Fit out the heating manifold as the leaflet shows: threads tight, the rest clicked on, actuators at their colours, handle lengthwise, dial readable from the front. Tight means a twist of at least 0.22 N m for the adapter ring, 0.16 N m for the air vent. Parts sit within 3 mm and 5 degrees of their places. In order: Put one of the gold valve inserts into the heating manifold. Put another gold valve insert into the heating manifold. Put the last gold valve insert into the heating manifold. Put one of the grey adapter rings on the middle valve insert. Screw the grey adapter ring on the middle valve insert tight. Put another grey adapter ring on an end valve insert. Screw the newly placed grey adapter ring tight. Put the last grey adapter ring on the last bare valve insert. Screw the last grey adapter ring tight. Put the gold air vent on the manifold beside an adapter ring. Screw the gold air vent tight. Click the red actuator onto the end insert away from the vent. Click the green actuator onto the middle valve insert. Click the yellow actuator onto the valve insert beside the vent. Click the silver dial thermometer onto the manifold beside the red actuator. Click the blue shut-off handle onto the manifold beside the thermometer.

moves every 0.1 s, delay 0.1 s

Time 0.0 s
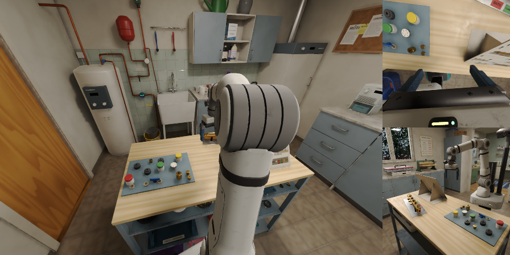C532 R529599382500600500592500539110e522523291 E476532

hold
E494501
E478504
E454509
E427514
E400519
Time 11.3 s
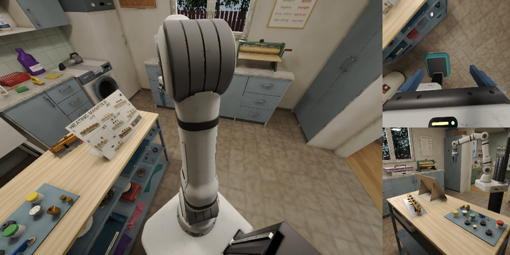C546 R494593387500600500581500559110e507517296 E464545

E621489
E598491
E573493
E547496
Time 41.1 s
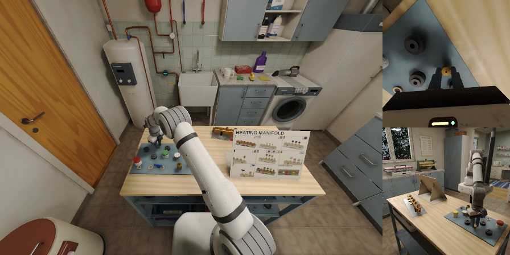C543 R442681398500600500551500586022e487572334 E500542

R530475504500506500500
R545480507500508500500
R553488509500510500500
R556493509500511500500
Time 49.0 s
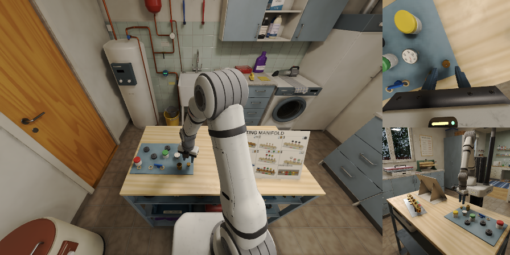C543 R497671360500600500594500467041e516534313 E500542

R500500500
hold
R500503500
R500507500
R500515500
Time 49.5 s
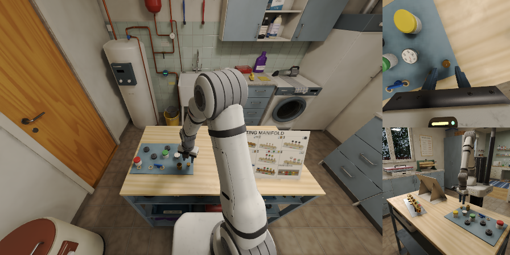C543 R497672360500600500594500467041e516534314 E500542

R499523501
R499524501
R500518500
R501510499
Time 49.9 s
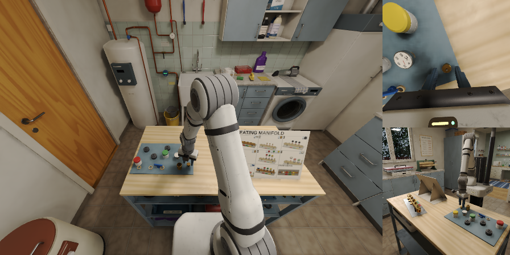C543 R497680360500600500594500467041e514539319 E500542

hold
hold
R500500500500500500460
hold
hold
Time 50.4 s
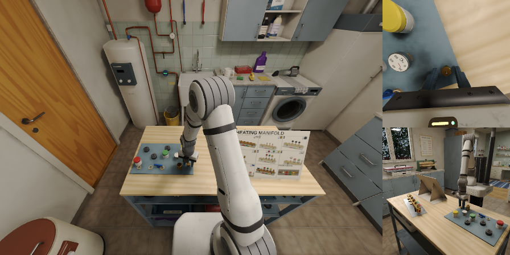C543 R497683360500600500594500467041e513541321 E500542

hold
hold
hold
hold
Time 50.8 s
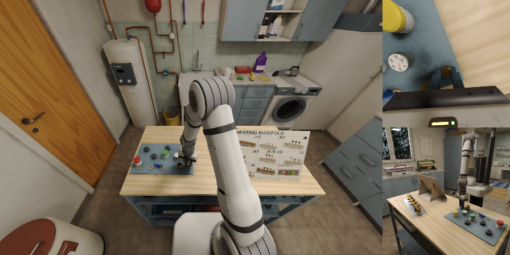C543 R497683360500600500594500467022e513541321 E500542

hold
R500493501
R502486504
R511483517
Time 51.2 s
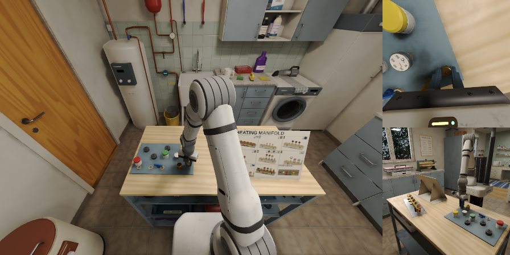C543 R497681361500600500594500467022e513540320 E500542

R521484531
R528486540
R531488544
R532490546
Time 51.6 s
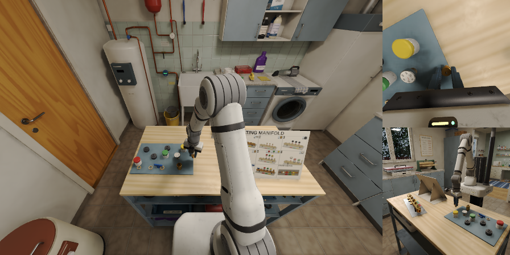C543 R506675374499600500594500467022e520539321 E500542

R533491547
R534491545
R535490543
R537490541
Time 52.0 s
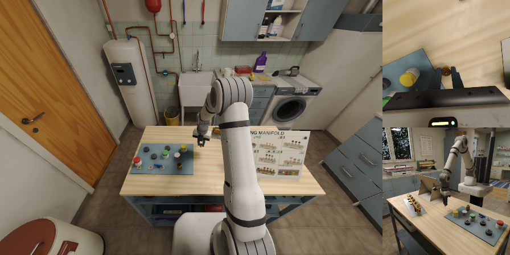C543 R520671393500600500594500467022e528544328 E500542

R540490539
R543490536
R546490532
R548490528
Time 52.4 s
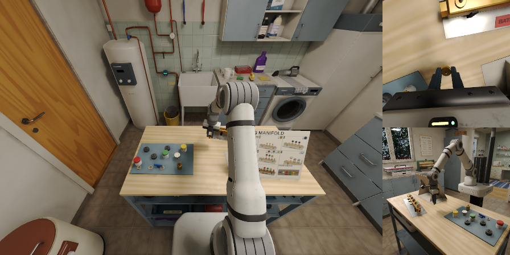C543 R538667409499600500594500467022e537549335 E500542

R549490525
R551490521
R553489517
R555490512
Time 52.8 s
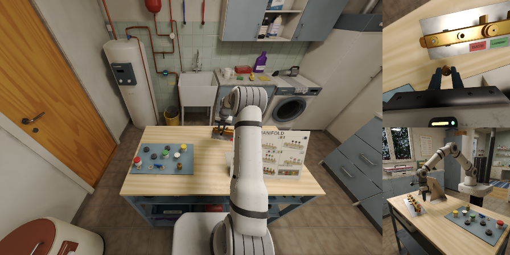C543 R559663419499600500594500467022e547555339 E500542

R555490509
R555491505
R556490501
R556491498
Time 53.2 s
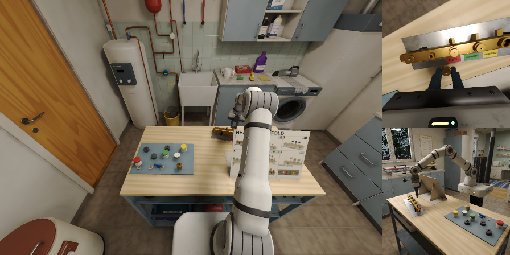C543 R582659422499600500594501467022e559560340 E500542

R556491497
R556493496
R556497495
R551505496
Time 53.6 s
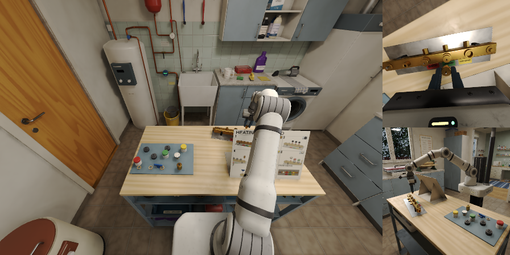C543 R606655420499600500594501467022e570564339 E500542

R543514497
R526517498500500499500
R512516499
R502508500
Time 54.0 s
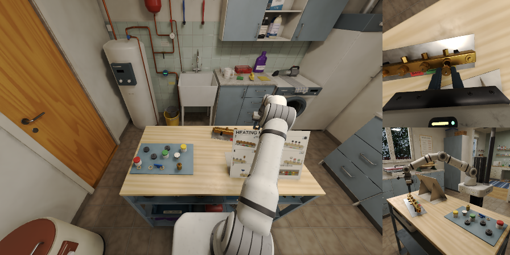C543 R621661419500600500594500467022e579573340 E500542

R500503500
hold
hold
R500504499
R500509499
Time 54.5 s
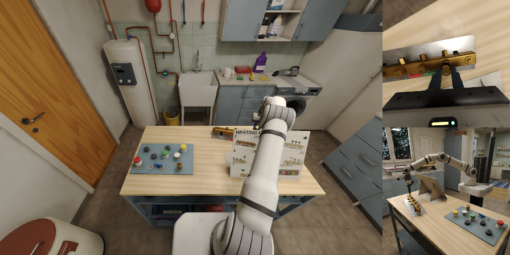C543 R622663419500600500594500467022e580574341 E500542

R500512499
R500511500
R500510500
R500509500
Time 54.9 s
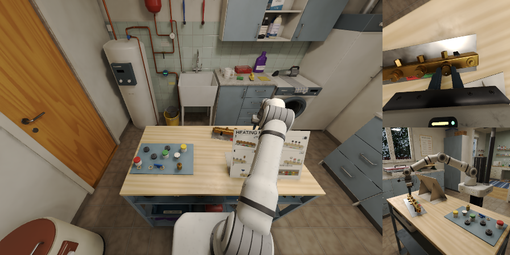C543 R622668419500600500594500467022e581576341 E500542

R500506500
hold
hold
R500501500500500500512
hold
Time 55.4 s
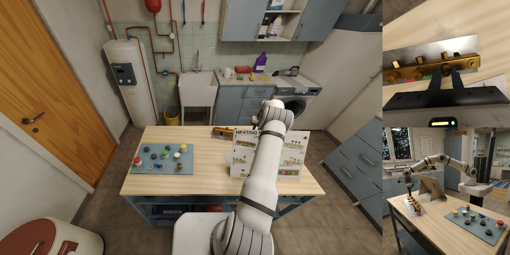C543 R622670419500600500594500467022e581577342 E500542

hold
hold
hold
hold
R500495500
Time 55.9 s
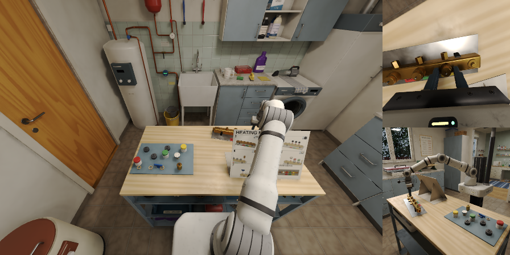C543 R622670419500600500594500467034e581577342 E500542

R499489499
R490481499
R476476499500499500500
R461478498500498500521
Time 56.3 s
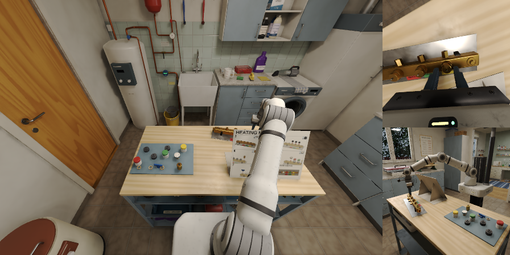C543 R620666419500600500594500467034e580574341 E500542

R450487497500497500500
R445496497500497500500
R443501498500497500500
R443502497500497501500
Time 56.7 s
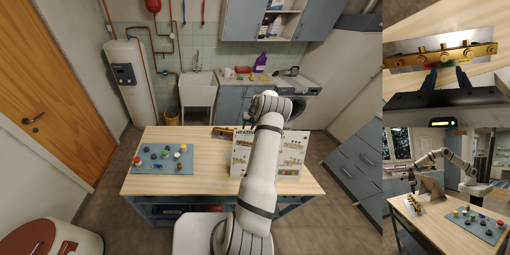C543 R601660418501600501596500471049e569562339 E500542

R443503497500497501500
R443503497499497500500
R442503497499497500500
R442504496500497500500
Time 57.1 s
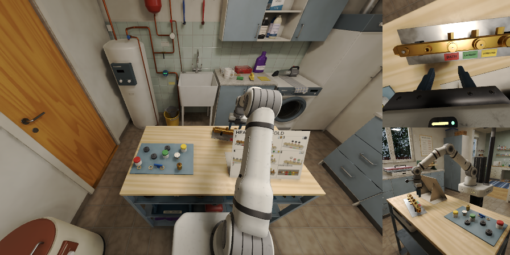C543 R577661417500600500597500475055e557556338 E500542

R443503494500497501500
R444503493500497501500
R444503492500497500500
R444503491500497500500
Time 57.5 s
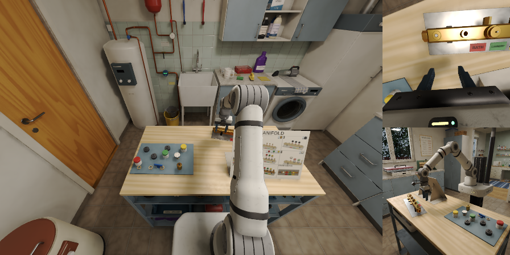C543 R553663415500600500598500479055e545553337 E500542

R444503489500497501500
R444504488500497501500
R444504487500497500500
R444503486500497500500
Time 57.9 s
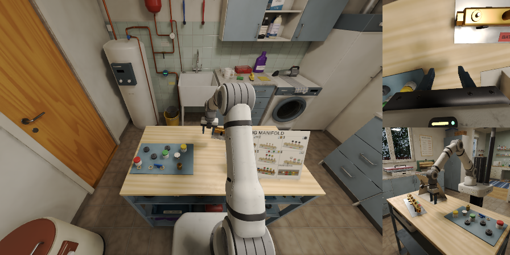C543 R529664411500600500599500483055e533550336 E500542

R445503485500497501500
R446503483500497501500
R446504482500497500500
R446503481500497500500
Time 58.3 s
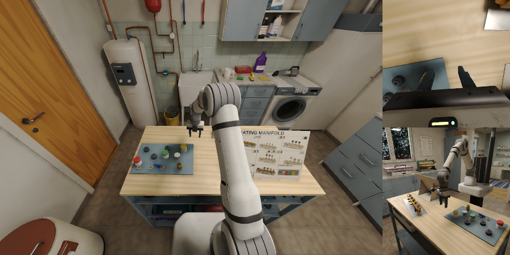C543 R505666405500600500599500488055e521549333 E500542

R447503480500496501500
R447503478500496501500
R447504477499497500500
R447504477499497500500
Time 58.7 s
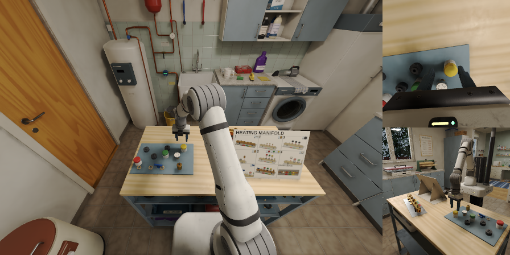C543 R483667397500600501600500493055e510549329 E500542

R448503478500497501500
R448503477500497501500
R448503477500497500500
R449505478500497500500
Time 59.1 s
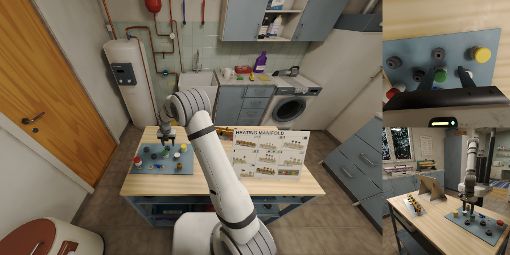C543 R460669388500600500600500497055e498551325 E500542

R453507479
R463508483500498501500
R476508489
R488507495
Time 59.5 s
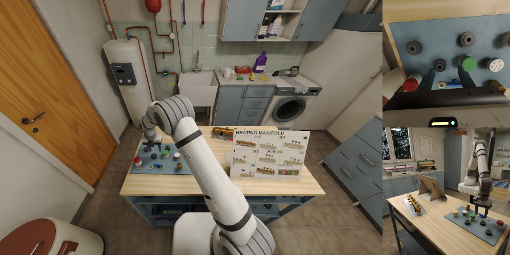C543 R441671379501600500600499501055e488555322 E500542

R495503498
hold
hold
hold
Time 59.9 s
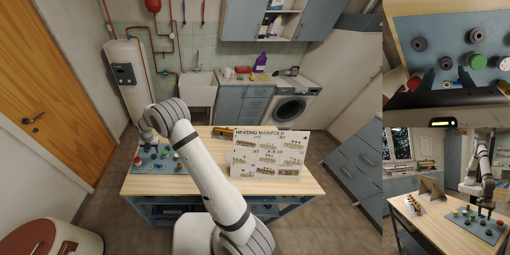C543 R437673378500600500600500501055e485557322 E500542

R501506501
R500513501
R500523500
R499527500
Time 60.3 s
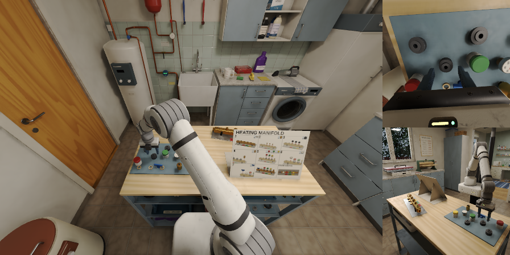C543 R437677378500600500600500501055e485558323 E500542

R500524500
R500516500
R501508500
R500502500
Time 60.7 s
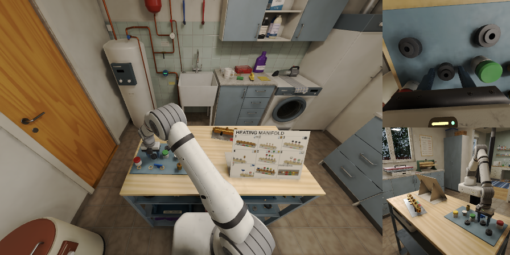C543 R438686378500600500600500501055e482564325 E500542

hold
R500500499500500500460
R500500499500500500460
R500499500500500500460
R500499500500500500460
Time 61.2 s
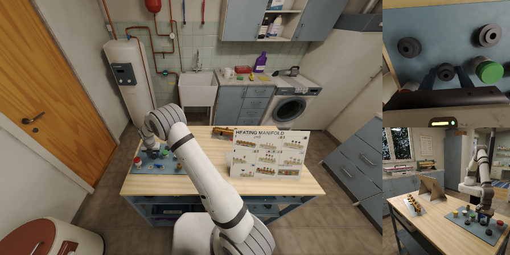C543 R437686378500600500600500501046e482564326 E500542

R500500500500500500461
R500500500
hold
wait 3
R500492500
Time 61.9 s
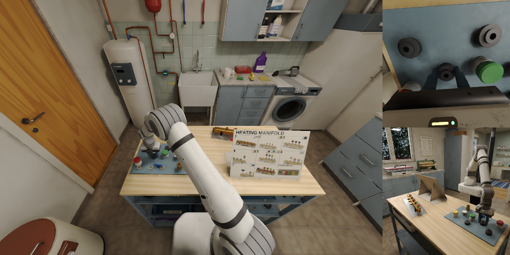C543 R437686378500600500600500501038e482564326 E500542

R501483500500499500500
R505469501500497500500
R513461503500495500500
R529466508500489500500
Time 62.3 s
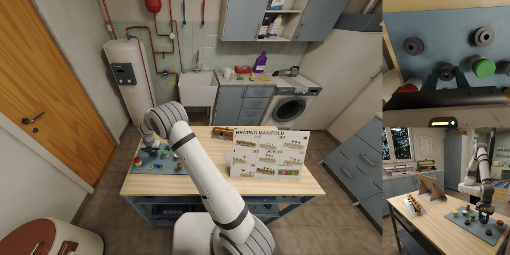C543 R438679378500600500600500503038e484560324 E500542

R544478511500482499500
R552489515500477499500
R555494516500476500500
R556496515500476500500
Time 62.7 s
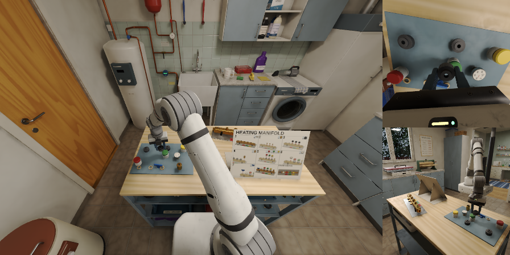C543 R454669383500600501596500526038e495551323 E500542

R556496515500476499500
R555496515500476499500
R555497516500476499500
R556496516500476499500
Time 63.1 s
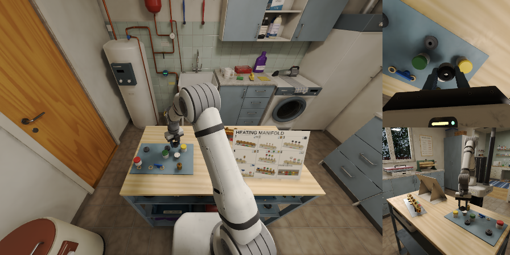C543 R478667389500600500581500558038e508546325 E500542

R556496516500476499500
R556496515500476500500
R556497515500476500500
R556496515501476499500
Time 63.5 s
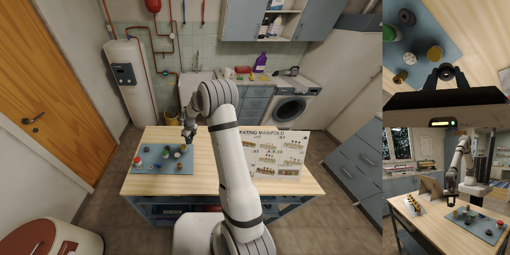C543 R502666395500600500556500583038e520545328 E500542

R555496515501476499500
R555496516500476499500
R555497516500476499500
R556497516500476500500
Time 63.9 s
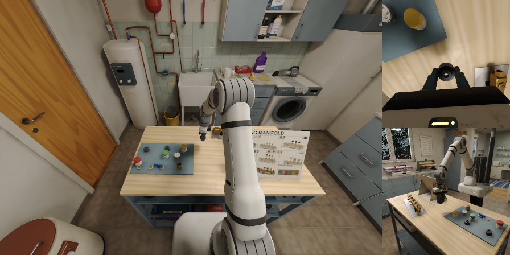C543 R525664402500600500524500597038e532545331 E500542

R555496515500476500500
R556496515501476499500
R556496515501476499500
R555496516500476499500
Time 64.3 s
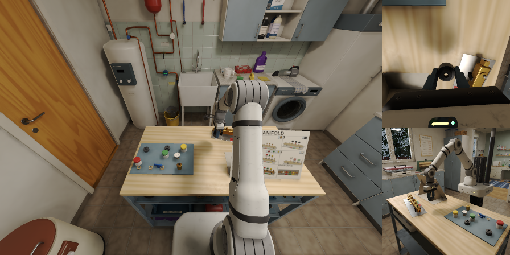C543 R549663408500600500489500599038e543548333 E500542

R555496516500476500500
R555497515500476500500
R556496515500476499500
R556496515501476499500
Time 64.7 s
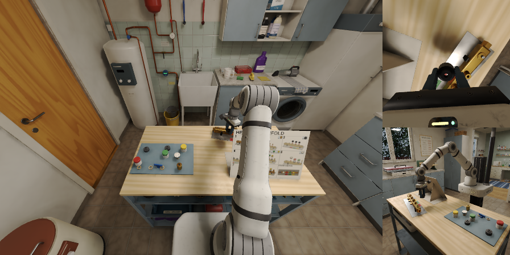C543 R572662414499600500456500590038e555554337 E500542

R555497516501476500500
R552498515500478500500
R547500513500480499500
R533504509501486499500
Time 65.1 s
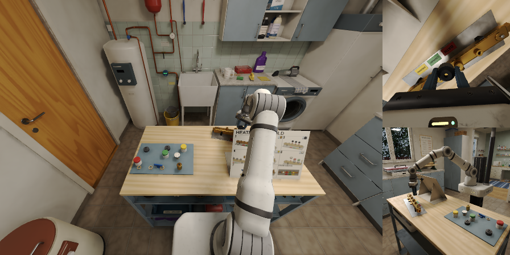C543 R595660421499600500428500570038e567563340 E500542

R518507505501492500500
R507505502500496500500
hold
hold
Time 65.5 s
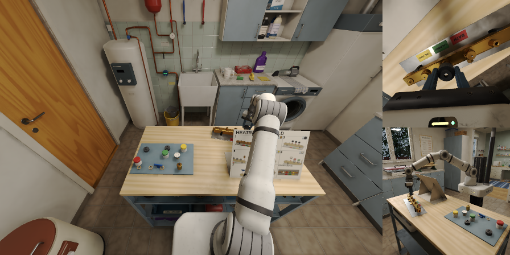C543 R605662423500600500419500558038e572570342 E500542

hold
R499505500
R499511501
R499514500
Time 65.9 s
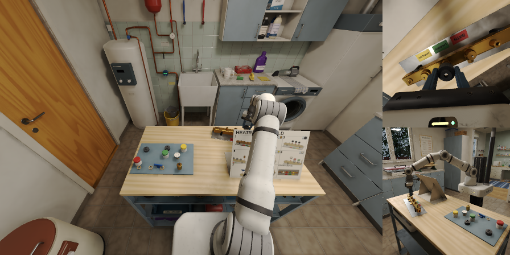C543 R605664423500600500419500558038e572570343 E500542

R499513500
R500511500
R500510500500503500500
R500507500500519500500
